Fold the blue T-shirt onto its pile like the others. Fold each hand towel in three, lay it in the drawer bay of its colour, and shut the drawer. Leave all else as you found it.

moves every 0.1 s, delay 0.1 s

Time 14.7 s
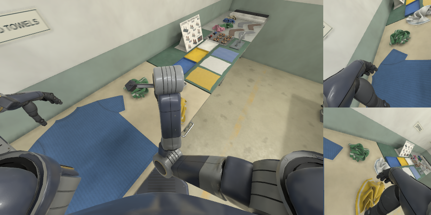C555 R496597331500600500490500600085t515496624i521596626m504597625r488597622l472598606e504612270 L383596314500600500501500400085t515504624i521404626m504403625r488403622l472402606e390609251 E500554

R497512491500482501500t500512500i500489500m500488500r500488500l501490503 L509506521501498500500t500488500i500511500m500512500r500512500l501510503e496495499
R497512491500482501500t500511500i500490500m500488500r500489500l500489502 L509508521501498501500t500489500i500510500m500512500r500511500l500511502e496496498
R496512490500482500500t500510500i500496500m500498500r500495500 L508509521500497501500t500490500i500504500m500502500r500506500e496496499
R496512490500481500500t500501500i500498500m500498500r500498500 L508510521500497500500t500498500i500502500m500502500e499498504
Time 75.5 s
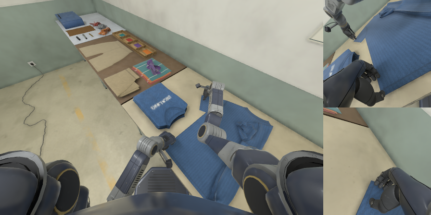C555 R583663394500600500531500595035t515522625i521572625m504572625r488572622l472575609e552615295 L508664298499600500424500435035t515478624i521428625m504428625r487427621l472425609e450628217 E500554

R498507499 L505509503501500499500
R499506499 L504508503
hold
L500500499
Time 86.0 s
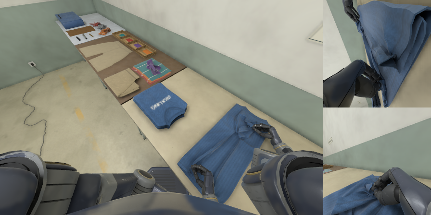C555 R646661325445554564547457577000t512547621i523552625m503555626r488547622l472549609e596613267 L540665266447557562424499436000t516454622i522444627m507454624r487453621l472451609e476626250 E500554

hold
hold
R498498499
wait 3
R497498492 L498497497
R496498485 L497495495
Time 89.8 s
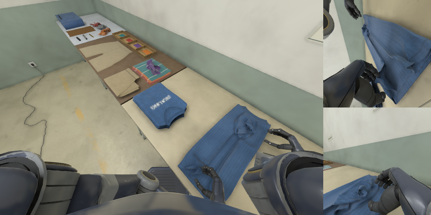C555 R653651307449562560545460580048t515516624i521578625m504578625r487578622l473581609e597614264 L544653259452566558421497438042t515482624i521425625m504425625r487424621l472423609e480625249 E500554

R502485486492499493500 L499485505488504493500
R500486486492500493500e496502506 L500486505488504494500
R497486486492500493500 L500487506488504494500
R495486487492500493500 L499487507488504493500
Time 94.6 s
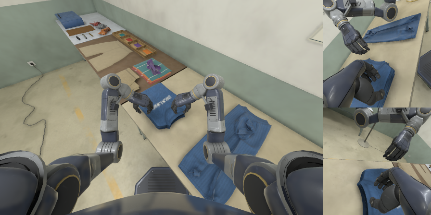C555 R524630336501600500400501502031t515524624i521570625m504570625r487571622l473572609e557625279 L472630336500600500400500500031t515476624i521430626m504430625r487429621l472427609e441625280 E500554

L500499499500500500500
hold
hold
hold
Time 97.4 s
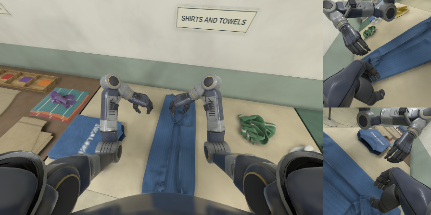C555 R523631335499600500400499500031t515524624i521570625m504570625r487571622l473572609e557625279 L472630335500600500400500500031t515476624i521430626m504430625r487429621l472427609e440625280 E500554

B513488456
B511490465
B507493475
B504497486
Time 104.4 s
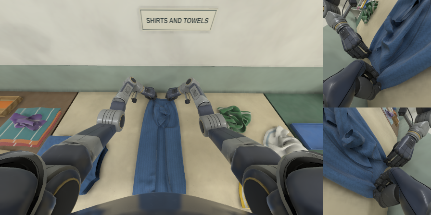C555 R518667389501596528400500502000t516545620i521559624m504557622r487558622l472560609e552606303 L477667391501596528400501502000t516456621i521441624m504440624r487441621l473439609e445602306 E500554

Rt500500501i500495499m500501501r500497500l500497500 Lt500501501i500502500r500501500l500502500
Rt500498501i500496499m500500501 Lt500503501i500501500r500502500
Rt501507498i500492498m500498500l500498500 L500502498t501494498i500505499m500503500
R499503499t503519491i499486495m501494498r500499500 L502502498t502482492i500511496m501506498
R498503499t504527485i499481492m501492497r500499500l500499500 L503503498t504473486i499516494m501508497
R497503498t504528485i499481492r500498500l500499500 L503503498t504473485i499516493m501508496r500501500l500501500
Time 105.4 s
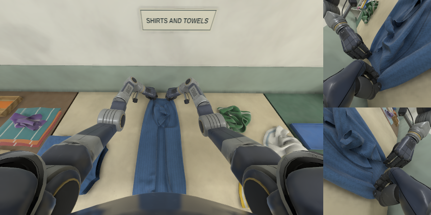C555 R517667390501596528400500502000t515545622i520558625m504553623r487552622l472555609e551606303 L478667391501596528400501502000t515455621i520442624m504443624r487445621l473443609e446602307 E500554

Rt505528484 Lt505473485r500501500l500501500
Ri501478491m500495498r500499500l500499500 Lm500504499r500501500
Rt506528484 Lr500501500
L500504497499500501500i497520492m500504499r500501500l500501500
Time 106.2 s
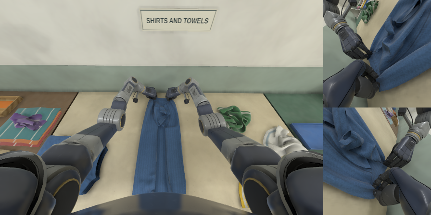C555 R516667390500596529400500502000t516546621i524557625m504550622r487550622l472552609e551606304 L479667391501596528400500502000t512452620i517441625m504449623r487447621l472445609e446601307 E500554

Lt506475486i499522491r500501500l500501500
Li494519492m501505498r500501500l500501500
Rm500496498r500499500 L498505496r500501500l500501500
Rt504519488l501499500 Lr500501500
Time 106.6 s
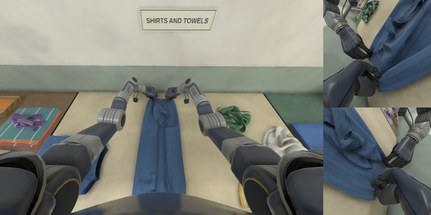C555 R516667390500596528400500502000t515554618i525552624m504552623r487550622l472552609e551606303 L479667391501596528400500502000t514446618i526448624m504447623r487448621l472446609e446601307 E500554

Rt503515491 Li498517492
Ri496490495l500499500
hold
hold
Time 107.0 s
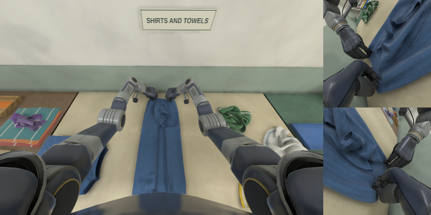C555 R516667389501596528400500502000t516559616i524546622m504551622r487549622l473551609e551606303 L479667391501596528400500502000t512447619i518445625m503445624r487449621l472447609e446602307 E500554

Ri495493497
Lt502511506i503501501m500501502r500503500l500503500
Rt504510494i497490495 Lt502509506i503503501m500503502r500504500l500504500
Rt506509494 Lt502507505i502505500m500504501
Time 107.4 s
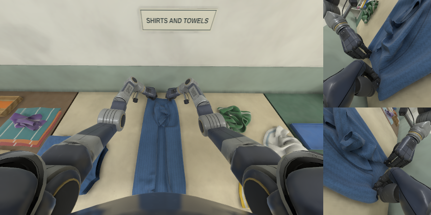C555 R516667389501596528400500502000t513563614i520547623m503550622r487549622l472551609e551606303 L479667391501596528400500502000t513448620i519444625m504446625r487450621l472448609e446602307 E500554

Ri500488494 Lt502504503i501508499m501506500
Li500508498m501506499
Lt502495498i499510497m501506497
Rm501495498 Lt504478490i497519492m501511494
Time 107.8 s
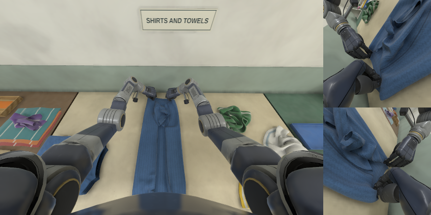C555 R516667389501596528400500502000t513563614i521546622m503550622r487549622l472551609e551606303 L479667391501596529400500502000t514450624i522446627m504450627r487453621l472451609e446601307 E500554

R501500498 L499504496t506466480i496526488m501514492
R501496498501500500500 L499499495500500501500t506467481
R501490497502500500500 L499492495502500501500m501514492
R499501499499500500500 L500500500500500499500
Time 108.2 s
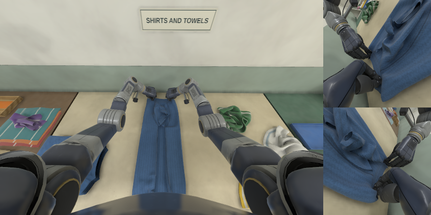C555 R516667389501596528400500502000t513563614i521546622m503550622r487549622l472551609e551607302 L479666390501596528400500502000t515446622i523450626m505450627r487453621l472451609e445603306 E500554

hold
R499501499500500500500
R500499498
hold
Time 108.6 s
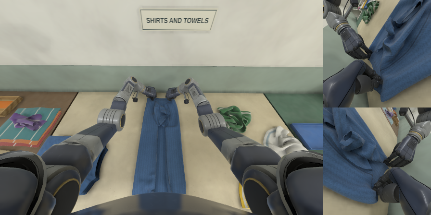C555 R516667389501596528400500502000t513563614i521545622m503550623r487549622l472551609e551606302 L479667391502596528400501502000t515446622i523450626m504451627r487453621l472451609e446602306 E500554

hold
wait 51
R500495500 L500495499i495522489
R500489501t505503499i499494497m501498499r500502500l500502500 L500490500500500501500t504479488i496517492m500509495r500497500l500497500
R501483502t503486506i500505501m500505501r500508500l500507500 L500483501t502500498i498503497m500498497r500492500l501494500
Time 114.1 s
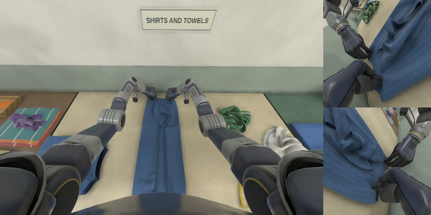C555 R516667389501596528400500502000t513563614i521545622m503550623r487549622l472551609e551606303 L479666391501596528400501502000t515445622i523450626m504451627r487453621l472451609e446602306 E500554

R501480500499500500500t502472510i500513503m500510502r500509499l501508500 L500480499t501516502i499490501m500494498r500484502l499489501
R500482494496500501500t501469510i500514502m500510502r500508499l500508500 L500483493496500501500t501522503i498493499m500490499r500489500l500488500
R499487488493500501500i500515503m500511503r500507500l500507500 L499488487492500501500t501523504i499489500m500492500r500493500l500492500
R499492483492500500500t501471511l500506500 L498492483492500500500i499491501m500491501l501495500
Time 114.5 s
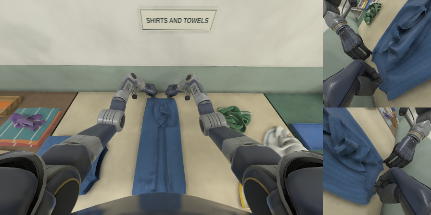C555 R516659389500597525400500502000t514561614i521548621m503551622r488558621l473559609e552605303 L479659390500597525400500502000t514447619i522447624m503447624r487440622l472440610e445602306 E500554

R500495481493500500500i501515505l500503500 L497496480494500500500m501496501l500498500
R500498482495500500500 L498498482495500500500t500503501
R499499486497500500500 L499498487
R499499492498500500500i500514505 L500499493498500500500
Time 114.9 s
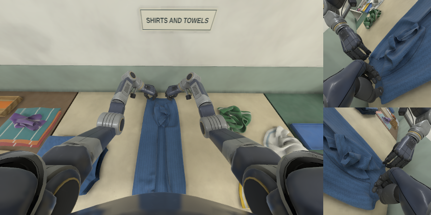C555 R516657381500599516400500502000t514560613i521548621m503552622r487563621l472564609e553608301 L478657383500599516400499502016t515468624i521438625m504438626r487438622l472436609e444605303 E500554

Rt501471511 L500500497
hold
hold
Ri500514504
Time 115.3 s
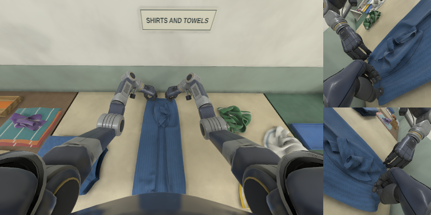C555 R516657380500599514400500502000t514560613i521548621m503553622r487563621l472564609e553609300 L478657381500599514400499502016t515469625i521438625m504438626r487438622l472435609e444606303 E500554

Ri501514504
hold
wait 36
Rt501467511i501519505m499514503r500505500l500505500
Rt500459511i501525505m500521503r500514500l500514500
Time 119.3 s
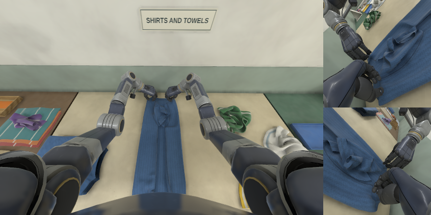C555 R516657380500599514400500502000t514559614i521547620m503554622r487563621l472564609e553609300 L478657381500599514400500502016t515469625i521438625m504438626r487438622l472435609e444606303 E500554

Rt500458510i501531505m500523502r500521500l499520500
Rt503466504i499527502m502519501l500517500
Rm501513500r500510500
Rt501491500m501507500
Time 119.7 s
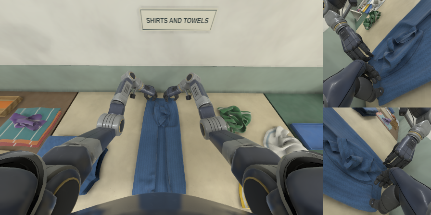C555 R516657380500599514400500502046t514517625i522578626m503578625r487583622l472585610e553609300 L478657381500599514400500502016t515469625i521438625m504438626r487438622l472435609e444606303 E500554

hold
hold
hold
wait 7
R504500497500500499500 L498500498500500501500t500507500i500492500m500492500r500492500l500492500
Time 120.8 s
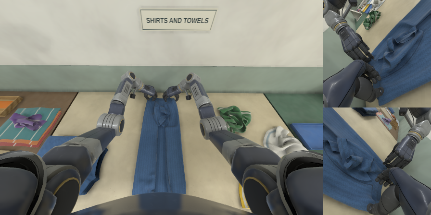C555 R516657380500599514400500502062t515508625i521585626m504585625r487586622l472588610e553609300 L478657381500599514400500502016t515469625i521438625m504438626r487438622l472435609e444606303 E500554

R507501496499500498500 L495502498500500502500t500516500i500484500m500486500r500484500l499484500
R509504494499500496500 L492504498499500503500t500522500i500479500m500481500r500478500l499481500
R511507494498500495500 L490507498498500504500m500484500l501487500
R510510495498501496500 L491510498499500505500
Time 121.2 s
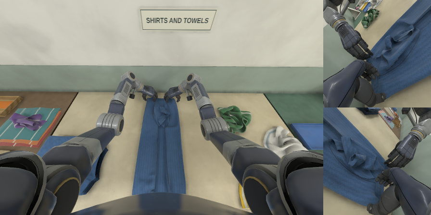C555 R519659378504599513400504501062t515508625i521585626m504585625r487586622l472588610e554610300 L475659381496599513400496502052t515487625i521419626m504420626r487418622l471417610e443606303 E500554

R508511497499501497500 L493512498499499504500l501497500
R505511498499500498500 L496511498
R502508499 L498507499
hold
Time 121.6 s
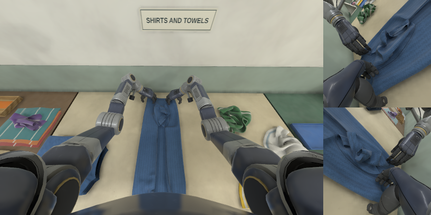C555 R522664377508599510400508502062t515508625i521585626m504585625r487586622l472588610e554610299 L472664381492599511400492501063t515492625i521415626m504414626r487414622l472412610e443605304 E500554

R500500498 L500500498
hold
hold
hold
L500500499
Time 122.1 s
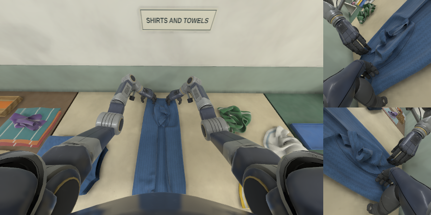C555 R522665377508599510400508502062t515508625i521585626m504585625r487586622l472588610e554610299 L472665381492599511400492501063t515492625i521415626m504414626r487414622l472412610e443605304 E500554

R500500499
L500500498
R500500499 L500500498
R500500499 L500501498
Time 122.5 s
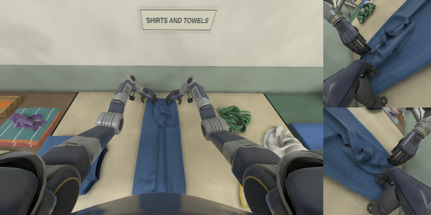C555 R522665377508599510400508502062t515508625i521585626m504585625r487586622l472588610e554610299 L472665381492599511400492501063t515492625i521415626m504414626r487414622l472412610e443605304 E500554

R500500499
R500500499
L500499499
hold
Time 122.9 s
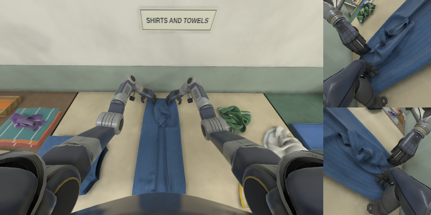C555 R522665377508599510400508502062t515508625i521585626m504585625r487586622l472588610e554609300 L472665381492599511400492501063t515492625i521415626m504414626r487414622l472412610e443605304 E500554

hold
Li500499500
R503500499 L498500498
R506500499 L497500498
R509500498 L495500499
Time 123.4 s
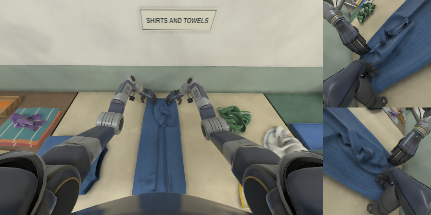C555 R523665378508599510400508502062t515508625i521586626m504585625r487586622l472588610e554609300 L472665381492599511400492501063t515492625i521414626m504414626r487414622l472412610e443605304 E500554

R511500498 L493500499
R512500499500500499500 L493500499
R512501499 L493500498i500501500
R512501498 L493500498i500502500
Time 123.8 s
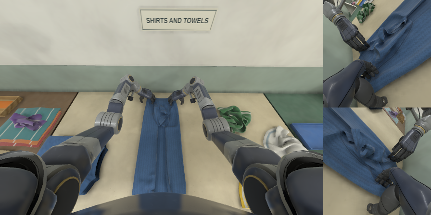C555 R527666378508599510400508502063t515508625i521586626m504586625r487586622l472588610e556610299 L469666381492599511400492501064t515492625i521413625m504414626r487414622l472412610e442604304 E500554

R512500498i500498500 L493500499
R512500498i500497500 L493499499
R512500499500501499500 L493500499i500503500
R509500499i500496500 L495500499
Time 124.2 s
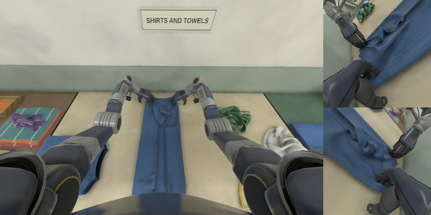C555 R532666377509599510400508502063t515508624i521587625m504586625r487586622l472588610e558610299 L466666381492599511400492501064t515492625i521413625m504414626r487414622l472412610e441604304 E500554

R506499499 L496499499
R504500499
R502500499i500496500
R500499499501500500500
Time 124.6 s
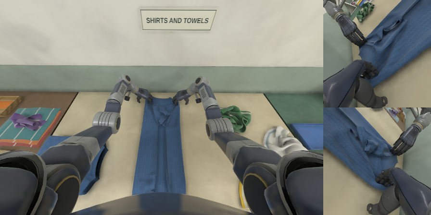C555 R535666377509599510400509503063t515508624i521586625m504586625r487586622l472588610e559610299 L465666381492599511400492501063t515492625i521415625m504414626r487414622l472412610e440604304 E500554

hold
Lm500501499
hold
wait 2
R501491498 L500491498500500501500
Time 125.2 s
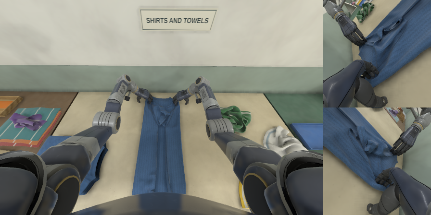C555 R535666377509599511400509503062t515508624i521585625m504586625r487586622l472588610e559610299 L465666381492599511400492501063t515492625i521415625m504415625r487414622l472412610e440604304 E500554

R501482498 L499482498
R501474498499504501500i500501500 L498475498499497500500i499500500
R500470497498507502500i500502500 L498472496499493499500i500499500
R499471493498510502500i500502500 L498471493499490498500
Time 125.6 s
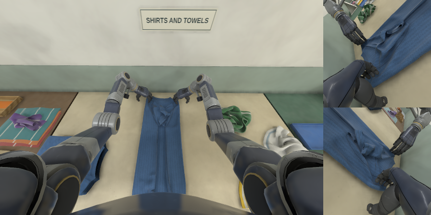C555 R536659377509599510400508505061t515508624i521583625m504586625r487586622l472588610e560610298 L464659381491599510400491500062t515492625i521416625m504415625r487414622l472412610e439605303 E500554

R499474490498512502500 L498473490498488497500
R500476487498513503500 L498476486497487497500
R500478484498513503500 L497478482498487497500
R500481480498513503500 L496480477498487497500
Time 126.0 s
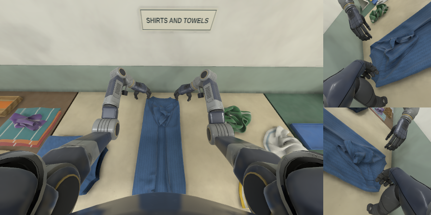C555 R536647373506600506403505522062t515508624i521585625m504586625r487586622l472588610e561614294 L464647377493600507402495482063t515492625i521415625m504415625r487414622l472412610e438611299 E500554

R499483477498513503500 L497483474497487497500
R499487474498513503500 L498487470498487497500
R498491473498512503500 L498491468498487498500
R498495477498510502500 L498495472498490498500
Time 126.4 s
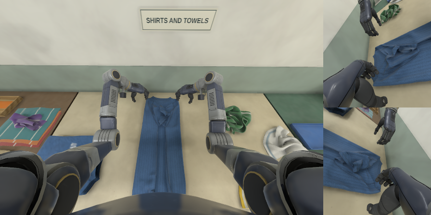C555 R535640363502600502409501541062t515508624i521585625m504586625r487586622l472588610e560621286 L462640366497600503407499463063t515492625i521415625m504415625r487414622l472412610e438619289 E500554

R499497482498507501500 L499497480498493498500
R499499490499504501500 L500498489
hold
hold
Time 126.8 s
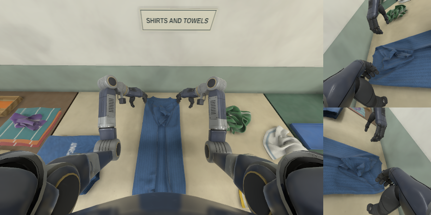C555 R534638356500600500415500552062t515508624i521585625m504586625r487586622l472588610e558625279 L462638357499600500412500452063t515492625i521415625m504415625r487414622l472412610e439624282 E500554

hold
hold
hold
B497500500
B490500500
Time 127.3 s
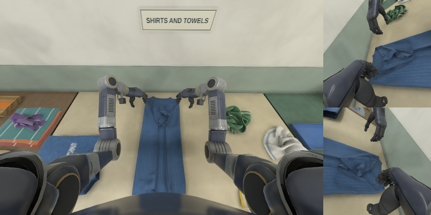C555 R534638356500600500415500552062t515508624i521585625m504586625r487586622l472588610e558625279 L462638357499600500412499452063t515492625i521415625m504415625r487414622l472412610e439624282 E500554

B479501499
B468501499
B458501499
B449501499
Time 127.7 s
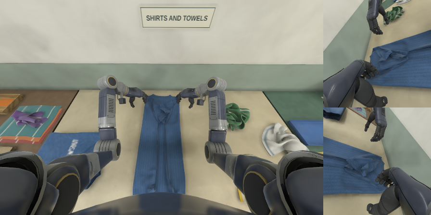C556 R534639355500600500414500552062t515508624i521585625m504586625r487586622l472588610e558625277 L462638356499600500412499453063t515492625i521415625m504415625r487414622l472412610e439624279 E500554

B443501498
B439501498
L500500500 B437502499
B436502499
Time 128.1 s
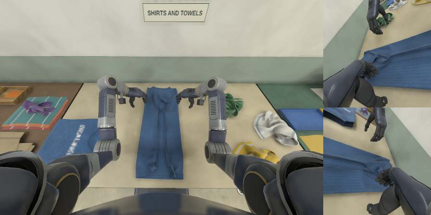C555 R534638356500600500415500552062t515508624i521585625m504586625r487586622l472588610e558625279 L462638357499600500412500452063t515492625i521415625m504415625r487414622l472412610e439624281 E500554

B437502498
B440501498
B446501499
B453501499
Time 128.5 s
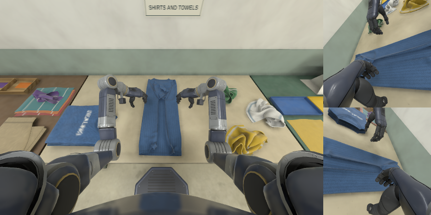C555 R534638356500600500414500552062t515508624i521585625m504586625r487586622l472588610e559625280 L462638357499600500412500453063t515492625i521415625m504415625r487414622l472412610e439624282 E500554

B462501499
B472501499
B482501500
hold
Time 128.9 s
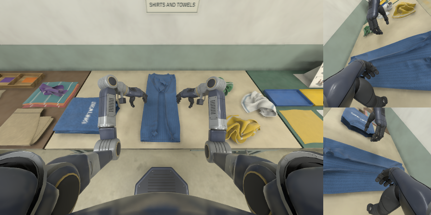C555 R534638357500600501415500552062t515508624i521585625m504586625r487586622l472588610e558625281 L462638358499600500412500453063t515492625i521415625m504415625r487414622l472412610e439624283 E500554

hold
hold
hold
hold
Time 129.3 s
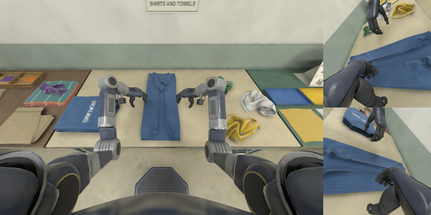C555 R534639356500600500414500552062t515508624i521585625m504586625r487586622l472588610e558625279 L462639357499600500412499452063t515492625i521415625m504415625r487414622l472412610e439624281 E500554

hold
hold
hold
hold
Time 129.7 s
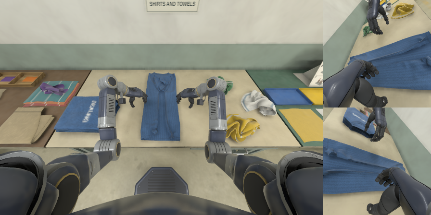C555 R534638356500600500414500552062t515508624i521585625m504586625r487586622l472588610e558625279 L462638357499600500412500452063t515492625i521415625m504415625r487414622l472412610e439624282 E500554

hold
R498500492500504500500t500504500i500496500m500496500r500496500l500497500 L501499492500496500500t500497500i500504500m500504501r500504500l500503500
R495500484500508500500t500505500i500495500m500495500r500495500l500491500 L503499484500492500500t500490500i500505500m500505501r500505500l500509500
R493501476500511500500i500495500m500495500r500495500l500497499 L505500476500488500500i500505500m500505500r500505500l500503499
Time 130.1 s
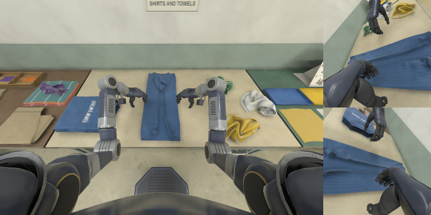C555 R534639355500600500416500554060t515509625i521584625m504585625r487585622l472587610e558626277 L462638356499600500413499450061t515492625i521416625m504416625r487415622l473413610e439625280 E500554

R491502471500514500500t500504500i500495500m500495500r500495500l500497499 L506502471500484500500t500496500i500505500m500505500r500505500l500502499
R490504471500516500500t500504500i500496500m500495500r500495500l500498500 L507504470500483500500t500501500i500501500m500501500r500505500l500502500
R490505472500517500500t500504500 L508506471500483500500t501496499i500503500m500502500
R490506474500516500500i500498500m500499500 L508508472500483500500t500498500m500502500l500502500
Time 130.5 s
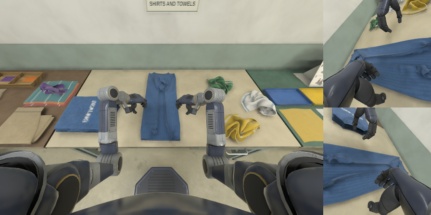C555 R530640344500600500429500570048t515515625i521577625m504578625r487578622l472580609e554631264 L465639345499600500426500432048t515485625i521422625m504422625r487422622l473419609e442631267 E500554

R491508475500516500500t500508499i500495500m500498500 L507508472500483500500t500495500i500504500
R492509474500516500500t500501500i501500500m499500500 L507509473500483500500t500501500i500501500
R491511473500516500500i500501500 L507511474500483500500t500501500
R491512474500516500500m500501500 L507513475500483500500i500499500
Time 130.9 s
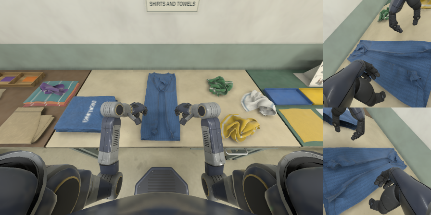C555 R526643333500600500449500586039t515520624i521574625m504575625r487577622l472579609e551634248 L468643333500600500447500415042t515481624i521425625m504424625r487423622l473421609e444634249 E500554

R492515475499516500500 L507516476500484500500
R492525476499515500500 L507525477500485500500
R492533478500514500500 L507533479500486500500
R494530483500511500500 L506530483500489500500
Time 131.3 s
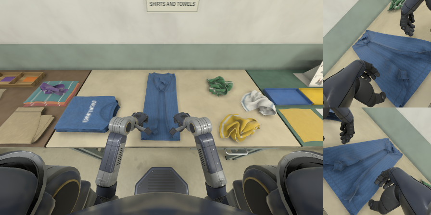C555 R523651322500600500471500596043t515518624i521576625m504576625r487577622l472579609e551632230 L471651323500600500470500405043t515482624i521424625m504424625r487423622l473421609e443632231 E500554

R496522489500507500500 L504522488500493500500
R498512495 L502512494
L500504498500499500500
L500500500
